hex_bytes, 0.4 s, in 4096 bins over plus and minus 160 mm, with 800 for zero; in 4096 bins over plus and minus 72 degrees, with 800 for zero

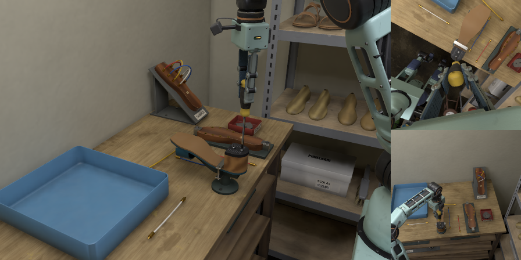R 133 339 891, 1 100 0, -27 0 96, 30. Base. Camera 657, 0 45 89, 100 0 0

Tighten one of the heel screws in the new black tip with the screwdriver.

80A80F80D80680B244D88800800800
